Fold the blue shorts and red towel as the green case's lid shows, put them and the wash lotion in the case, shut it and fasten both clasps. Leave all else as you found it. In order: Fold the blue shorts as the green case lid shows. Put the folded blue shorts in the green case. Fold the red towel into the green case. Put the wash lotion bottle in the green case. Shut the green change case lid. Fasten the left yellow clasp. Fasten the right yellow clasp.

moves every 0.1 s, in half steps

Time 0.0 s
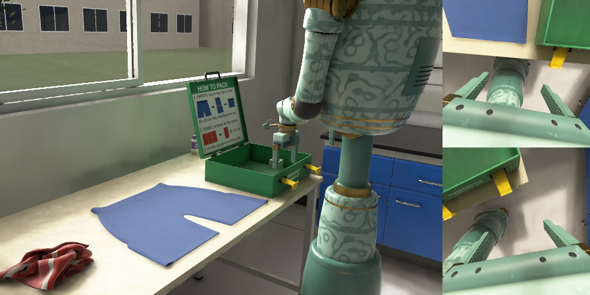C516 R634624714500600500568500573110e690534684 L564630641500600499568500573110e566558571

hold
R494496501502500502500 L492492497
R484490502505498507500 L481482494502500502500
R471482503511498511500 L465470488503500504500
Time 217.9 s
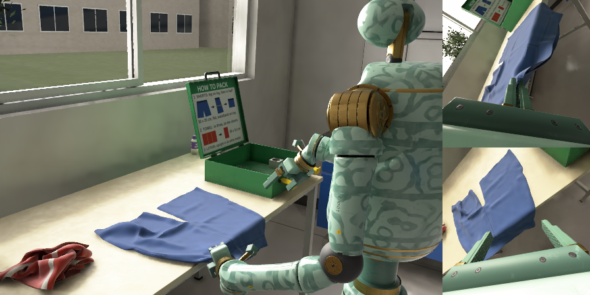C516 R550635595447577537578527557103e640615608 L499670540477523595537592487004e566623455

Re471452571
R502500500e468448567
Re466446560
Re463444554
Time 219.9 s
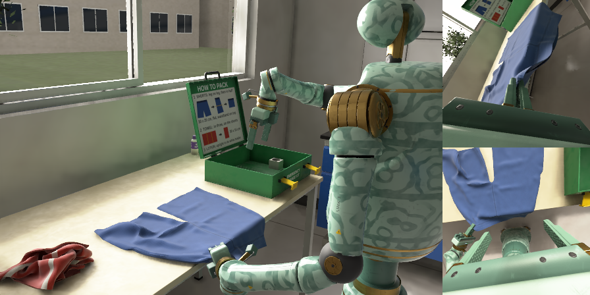C516 R531597598485598511548498588110e597561633 L499670540477523595537592487004e566623455

R496488501
hold
R502500498500500500500
hold
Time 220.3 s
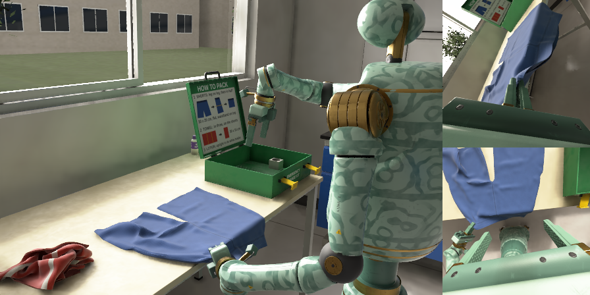C516 R531595599486598511547497588110e596559633 L499670540477523595537592487004e566623455

hold
hold
R496516500500500502500e500522496
R492534499501502504500e501538492
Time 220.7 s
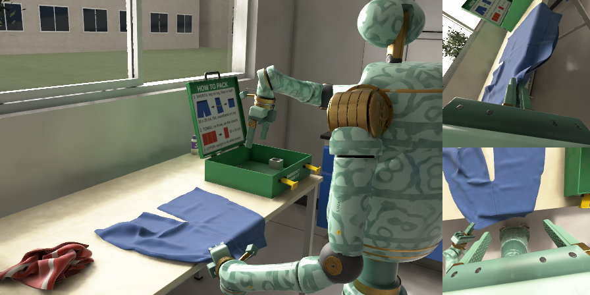C516 R530598598485598511547498588110e596561632 L499670540477523594537592487004e566623455

R488552499503502506500e503552488
R486566498505502509500
R484574496507504511500
R482574496507504511500
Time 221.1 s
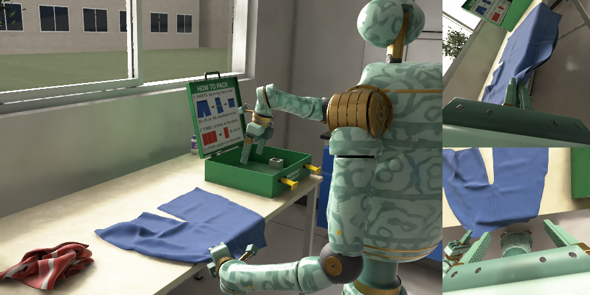C516 R527612598480597515550497587110e597573629 L499670540477523594537592487004e566623454

R482574496505502511500
R484574496505502511500
R484574496507504511500
R482574496507504511500
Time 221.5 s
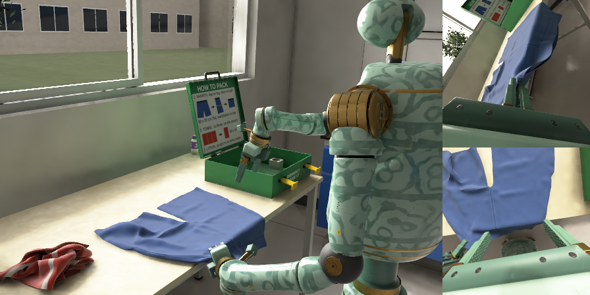C516 R523628597474595519552497585110e599584625 L499670540477523594537592487004e566623454

R482574498505504511500 L500498498502500500500
R484574498505502511500
R486574496507502511500
R488574499507504511500
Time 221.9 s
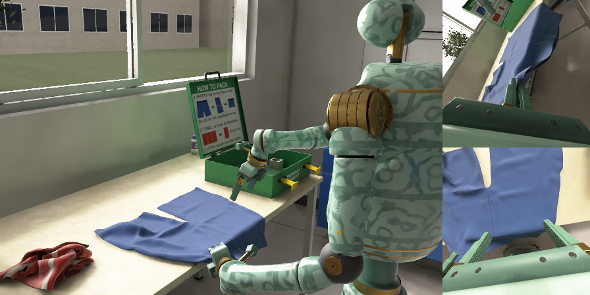C516 R520644597468592524554497584110e601593619 L499670540477522595537592487004e566623455

R490574499505504511500
R492576499505504511500
R496576500503504510500
R498572500503504510500
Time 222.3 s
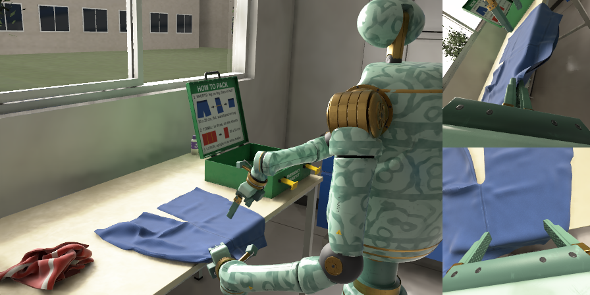C516 R518660597463589527557499582110e603599614 L499670540477522595537592487004e566624455

R498558502503504510500
R500542502 L500500500
R500524500501502504500
hold
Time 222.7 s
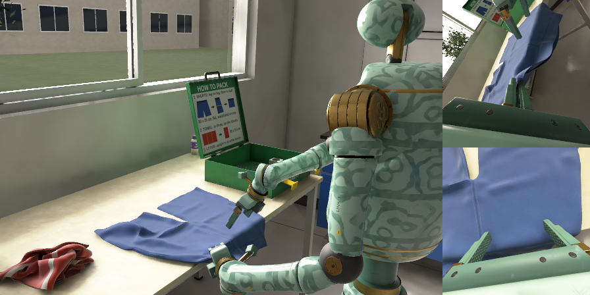C516 R518668597460587529559500581110e604603611 L499670540477522595537592488004e566624455

hold
hold
R502500500
R502504500
R500508500
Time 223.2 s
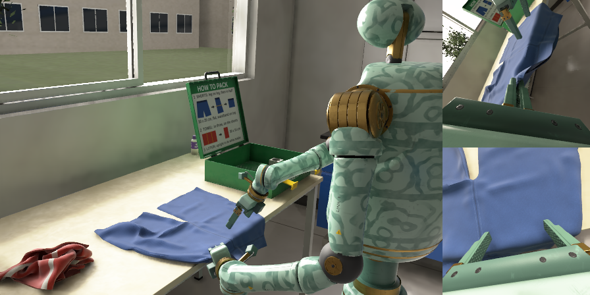C516 R518668597459587529559500581110e604603611 L499670540477522595537592488004e566624455

R500510498
R502508498
R502508500
R502508500
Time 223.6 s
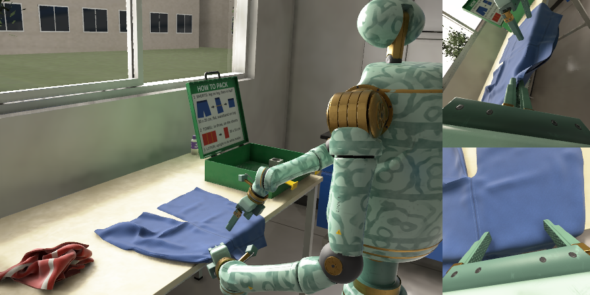C516 R518670597459587529559500581110e604603610 L499670540477522595537592488004e566624455

R500508500
R500508500500498500500
R502508500
R502510500
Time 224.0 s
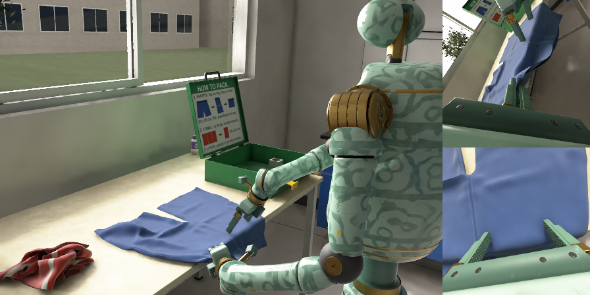C516 R518672597459587529558500581110e604604610 L499670540477522595537592487004e566624455

R502510500
R500508498
R500500500
hold
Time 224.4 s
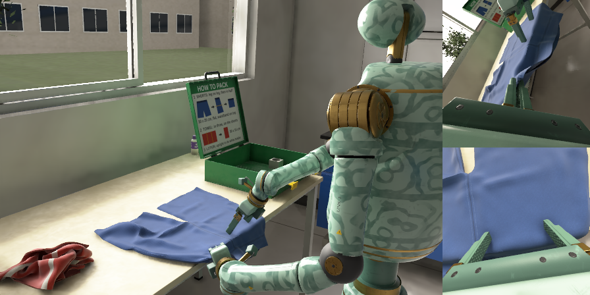C516 R518673597459586529558500582110e604604609 L499670540477522595537592488004e566624455

hold
hold
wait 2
R498500502 L498500502
R496500503 L496500503
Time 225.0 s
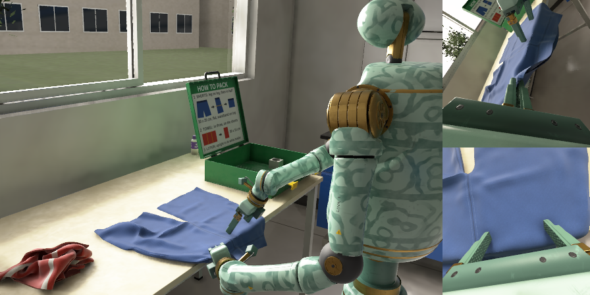C516 R518673597459587529558500582110e604604609 L499670540477522595537592488004e566624455

R489500507 L491500505
R487500510 L489500505
R484500512 L487500506
R485500510 L489500507
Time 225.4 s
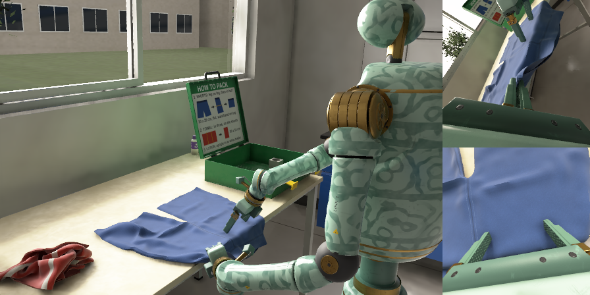C516 R516673599459587529558500581110e602603609 L497670541477522595537592488004e564624456

R485500510 L489500507
R484500512 L489500507
R484500512 L487500506
R484500512 L487502506
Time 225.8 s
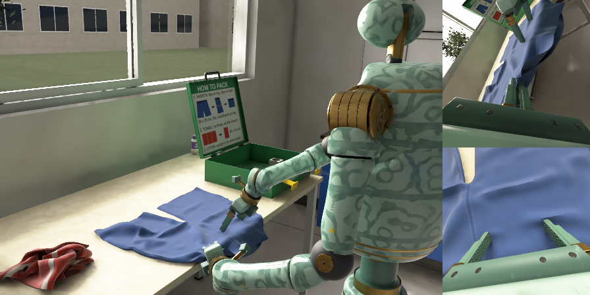C516 R512673601459587529558500581110e600602608 L495670542477522595537592488004e562624458

R485500510 L487502506
R485500510500502500500 L487500506
R484500512 L489500505
R485500510 L489500505
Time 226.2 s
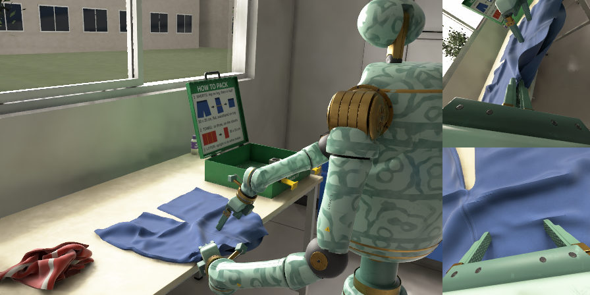C516 R509673604460587529559500581110e597601606 L492670544477522595537592488004e560624460

R489502509 L491500505
R491502507 L493500505
hold
hold
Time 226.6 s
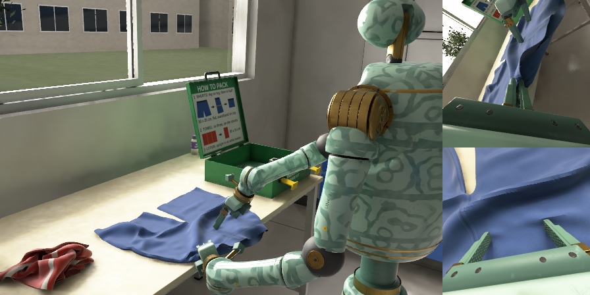C516 R507673605460587529559500581110e595600605 L490671545477522595537592488004e558624461

L500500500
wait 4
L500496496500500500510
L501490494500500500518
L503488492
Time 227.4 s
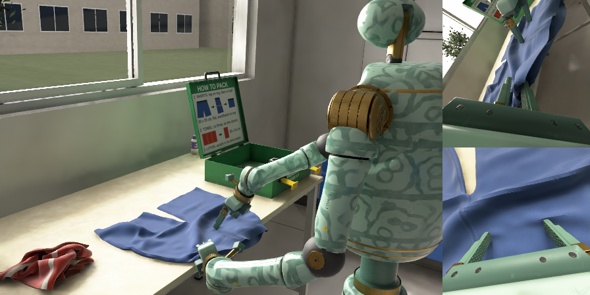C516 R507673605460587529559500581110e595600605 L490669544477522595537592488021e559624460

L505492493
L501494494
L500498498
hold
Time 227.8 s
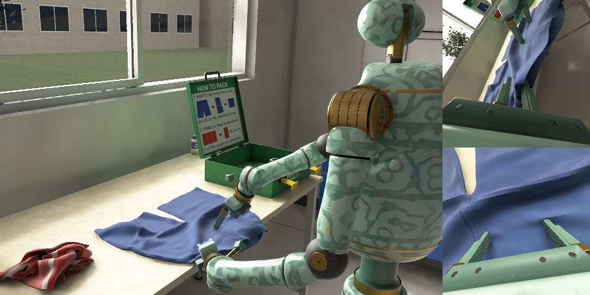C516 R507673605460587529559500581110e595600605 L491668543477522595537592488022e559624459

hold
R502490500 L501498492500500500503
R504476499 L502494484500500500507
R504460497 L505492474
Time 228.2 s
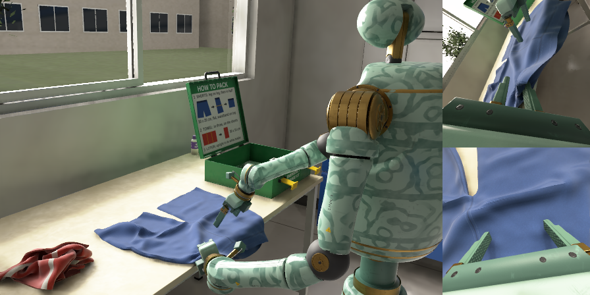C516 R507670605460587529559500581110e596600607 L491668541477522595537592487029e560623457

R509450495500498500500e512488530 L508490467500500500505
R515446496 L509488463
R521448496500496498500 L506488465500500500505
R527454495500494496500 L506490465
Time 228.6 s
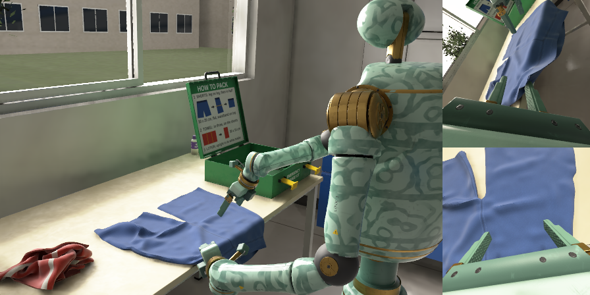C516 R511658604459587528557500582110e600598613 L493666533477523595538592487039e563622451

R533456496501494494500 L504490464500500500509
R537458494501492494500 L502488464500498498500
R539458495499492494500 L500490464499494496511
R539460497499492492500 L496488465497490492500e509486463
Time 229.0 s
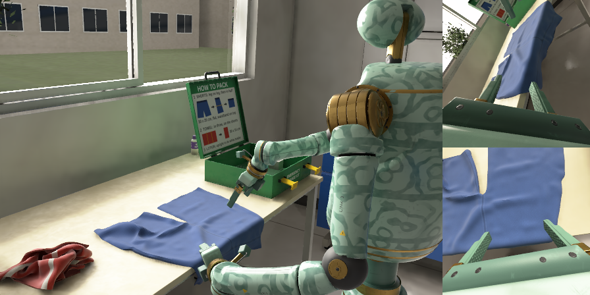C516 R519649603461588526552498585110e605596619 L493664525474524594540591487059e565621445

R539460497501492492500 L496488465495490489511
R539458497501492492500 L494490463495490489500
R539458497501492492500e517482526 L492490463495488491512
R539458497501492494500e515480526 L492488465495488491500
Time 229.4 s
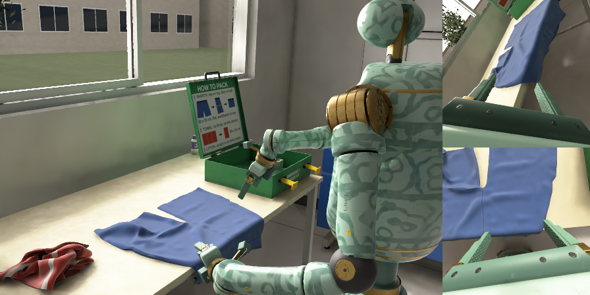C516 R527641602464590525546494588110e609593624 L491661518469530590548587488082e567617436

R541460497501492494500 L492488465495488491511
R541460495501492492500 L492488465495488489500
R539458495501492492500 L492488463495490489511
R539458497499492492500 L492488463495490489500
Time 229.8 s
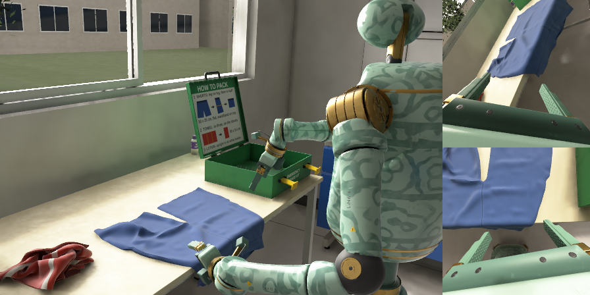C516 R535632601467591523540492591110e613589629 L490659510464536586555582489104e567613429

R539460497499494492500 L492490465495490491506
R533468496501494494500 L493490473495490493500
R523478497500496496500 L494492479497492496500
R512488499 L497496490
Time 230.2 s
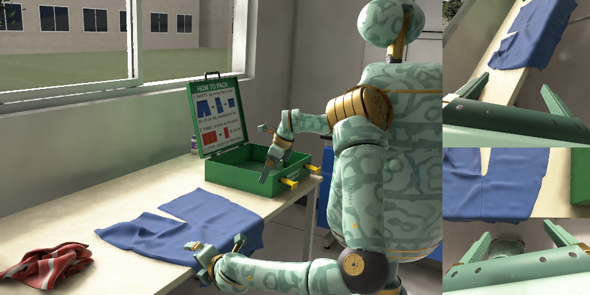C516 R541626601469593522537491593110e615586633 L488657504460540583560579490110e566608422

R504494500500500498500 L500500496500500498500
hold
hold
hold
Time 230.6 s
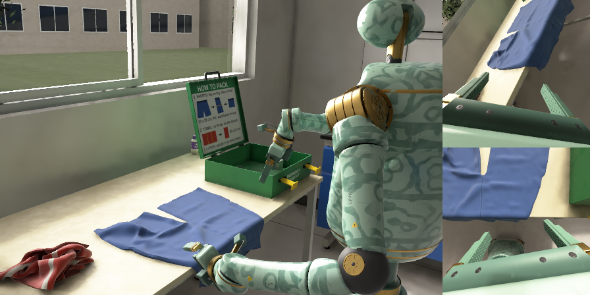C516 R541625601469593522537490593110e615585633 L488657504461540583560579490110e566608422

hold
hold
hold
hold
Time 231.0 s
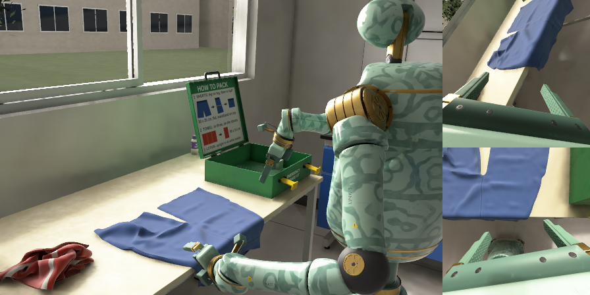C516 R541625601469593522537490592110e615585633 L488657504461540583560579490110e566608422

hold
hold
hold
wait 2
R493500505500500502500 L497490508499494496500
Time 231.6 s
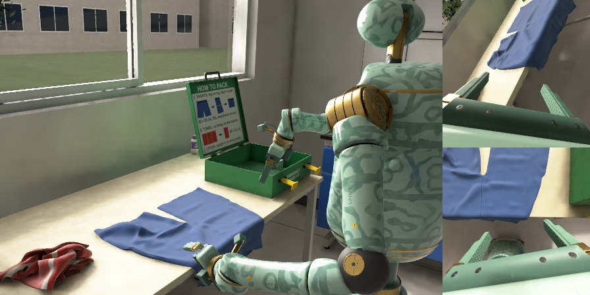C516 R541625601469593522537491593110e615585633 L488657504461541582561579490110e566608422

R485502508501502504500 L494480517499488492496
R480502512501504506500 L493472523499486488500
R476502513501504506500 L492468529502484486500
R474502513501502506496 L494464534504484486497
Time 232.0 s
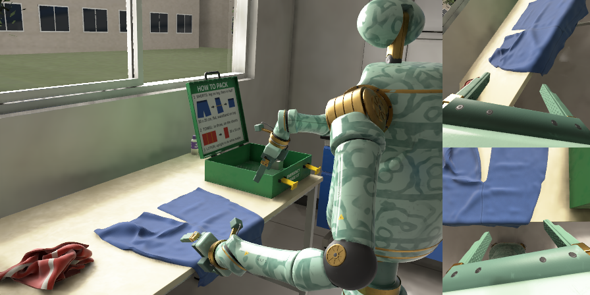C516 R536626603466591523539491592110e614586632 L487651510456544578568573497103e558602417

R472502515503504508500 L491460537502480484500
R470502518503504510494 L489456539500476480496
R467504520503506510500 L487454539501472478500
R465504520503506508500 L485454540500472480497
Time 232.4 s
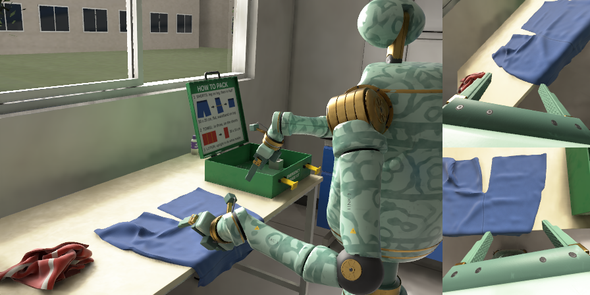C516 R530627607462588526543492590104e613587631 L484642518449550570577563511096e568615432

R465504520503504508500 L487454541500474480500
R465502520503504510497 L489454541503474478497
R465502520503504510500 L489454541503474478500e492530598
R466502518503504510500 L486458545500474480497
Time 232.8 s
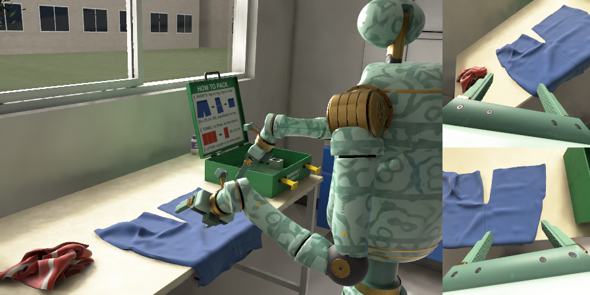C516 R522628612457585529546493588101e610588629 L482632527445558561582550527090e568623452

R465502520503506510500 L484466546500474480500
R467504520503506510496 L480472550502476480500
R468504518503504510500 L477480554506476481500
R466502518503504510500 L473486557510476483500
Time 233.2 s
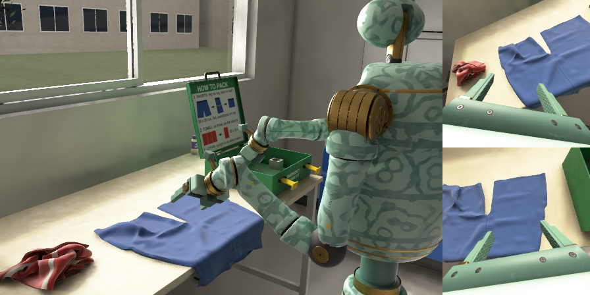C516 R515629616452581533550495586097e608588627 L477627538444564552582537544090e563625473

R465502520503504510500 L468494561512476483500
R466502518503506510497 L464500562512474483500
R466502518503506510500 L462506562512474483500
R467502520503504510500 L462508564512476483500
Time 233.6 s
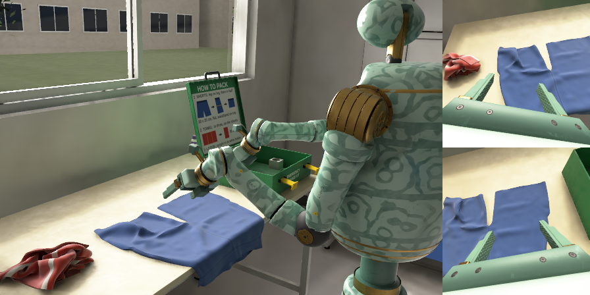C516 R507629620448577536554497584094e605589625 L469628552443567548576522561090e558622491

R468502518503504508500 L464508564512476483500
R468502518503504508497 L464506564512474483500e462472548
R466502518503504510500 L462506564512474485500e451472534
R468502518503504510500 L463508558512476485500e450472528
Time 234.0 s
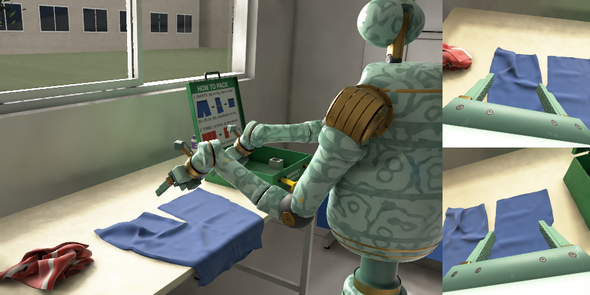C516 R500630624444573539557499582091e601589623 L461629566442570543565507576090e550616503

R474502515501504508500 L470508547512482487500e462474528
R483500510501504506500 L480504534507486491500e477478523
L490502517
R500498500 L498500504502498500500
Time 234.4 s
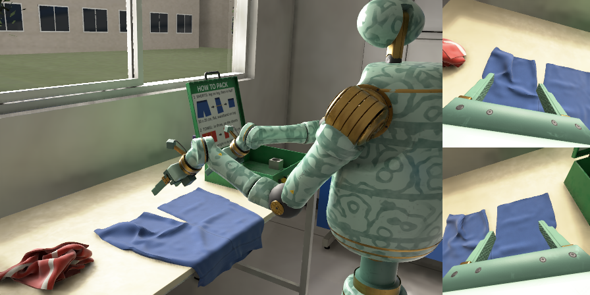C516 R496630626443571541558500581091e599588621 L457630572443571541558501581090e544611508

hold
hold
hold
hold
R500504500 L500504498
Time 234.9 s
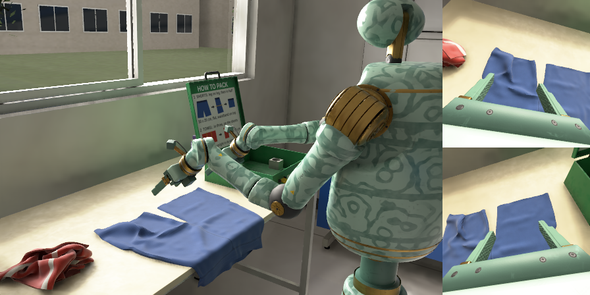C516 R497630626443571541558500581091e599588621 L457631572442571541558500581090e544611507

R500516500e503536488 L500516498e500516502
R500530498e505570478 L500532500e500534504
R500546498e505586472 L500546500e500546502
R498552502e504584470 L500552500e500548500
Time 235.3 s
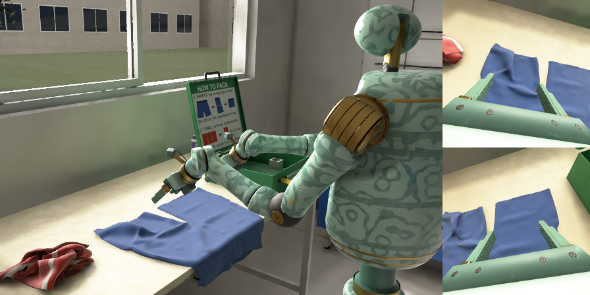C516 R496639626443571541558500581091e600600617 L457639572442571541558500581090e544617507

R500548500e503576476 L502548498e500548500
R502544500e502570482 L502544500500500500500e500546502
R500540500e500566484 L500540500e498544504
R500540500500500500500e500564484 L500540500e498546504
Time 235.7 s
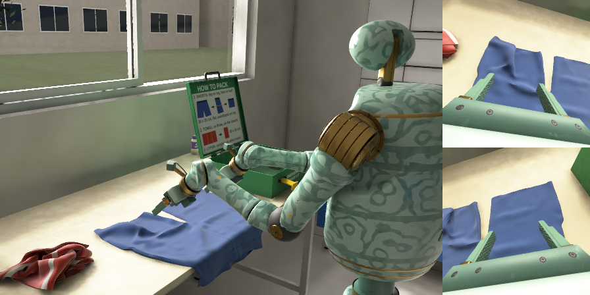C516 R496648626443571541558500581091e600616613 L457648572443571541558500581090e545627508

R500540498e498564482 L500540500e500546504
R500540498e498566480 L500540500e498546500
R500540500e499566478 L500538498e489548491
R500538500e497566471 L500538498e486550486
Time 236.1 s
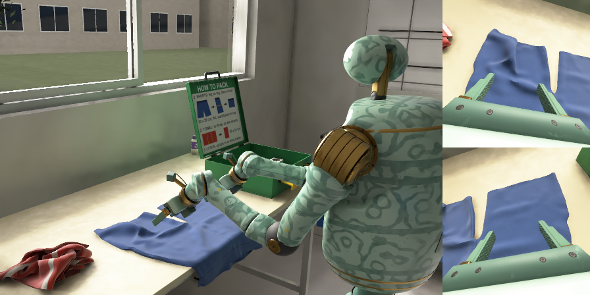C516 R496657626443571540558500581091e599629609 L457657572442571541558500581090e544638507

R502530500502500500500e496566467 L500532500e489548495
R500516498e492558465 L502518500e496538503
R502504500e494534469 L502502500
Re498510482
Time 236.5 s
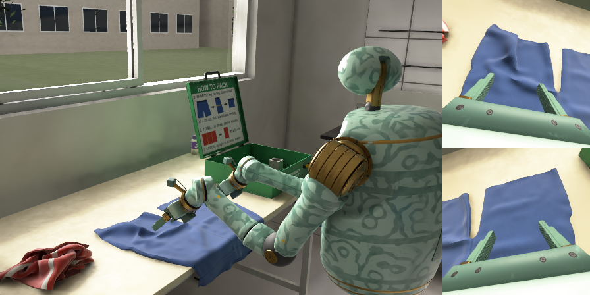C516 R496660626443571541558500581091e598641602 L457660572442571541558500581090e542645507

hold
hold
hold
R496516498 L502518500
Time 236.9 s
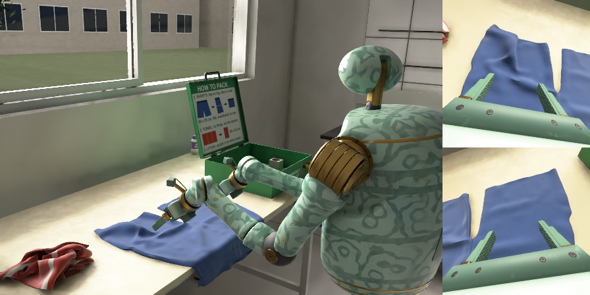C516 R496661626443571541558500581091e598641601 L457661572442571541558500581090e542645507

R494530497 L506532501
R494538497 L508538501
R496534498500500502500 L508534501
R498522498 L506522501
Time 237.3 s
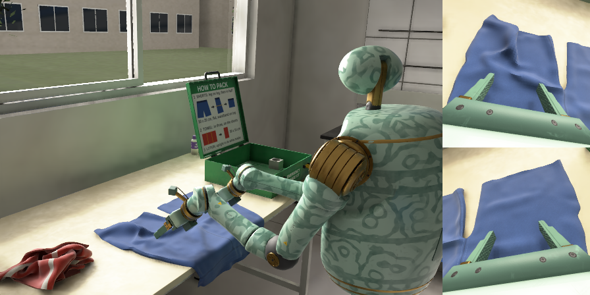C516 R495668626442571541558500581091e599641601 L458668572443571541558500581090e544646505

hold
L500500500
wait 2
R502502498 L500502498
R502506498 L500506498
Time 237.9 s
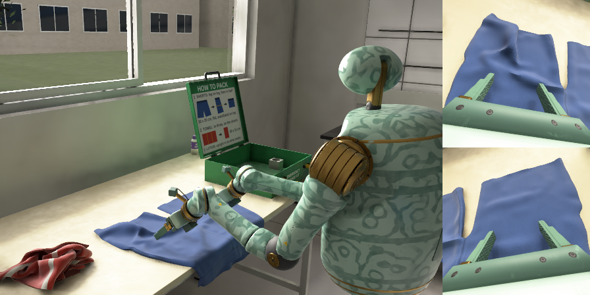C516 R495669626442571541558500581091e599641600 L458669572442571541558500581090e544647504

R500506498 L500508500
R500506500 L502508500502500500500
R500508500 L502508500
R502508500 L500508500
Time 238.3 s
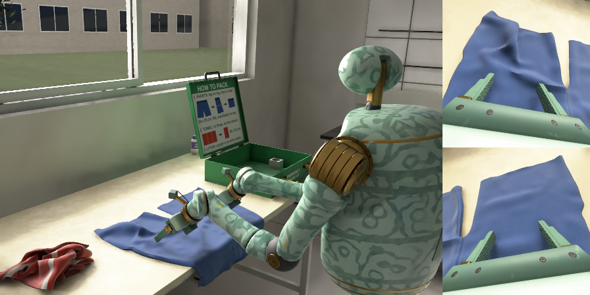C516 R495670626442571541558500581091e599641600 L458671572442570541558500581090e544647503

R502506500 L500508500
R500506498500502500500 L500508500
R500508498 L502510498
R500508498 L502508498
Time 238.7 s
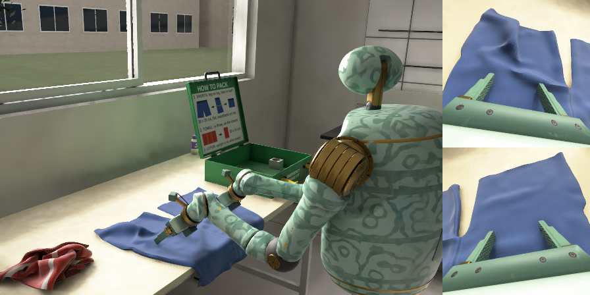C516 R495672626443571542559500581091e599642600 L458673572442570541558500581090e544647503

R502506500500500500497 L502508500
R500498500500500500508 L500498500
R500498500
hold
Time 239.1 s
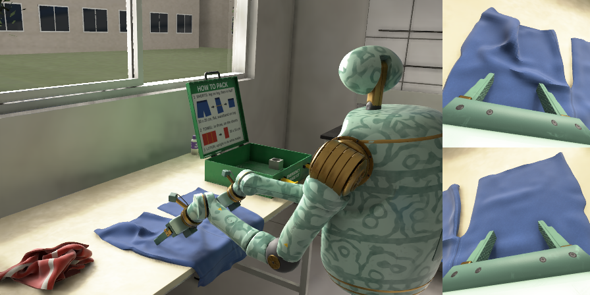C516 R495672626443570542559500581089e599642600 L458673572442570541558500581090e544647503

hold
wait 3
R502500500 L502502500
R502502500
L500504500
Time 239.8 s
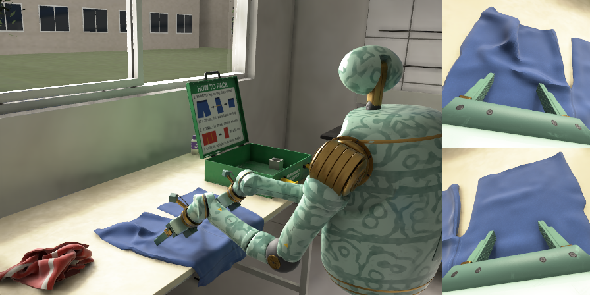C516 R495672626443570542559500581089e599642600 L459673572442570541558500581090e544647503

R500502500 L500504500
R494502503 L496504503
R487502508 L489506509
R485502510 L485504510
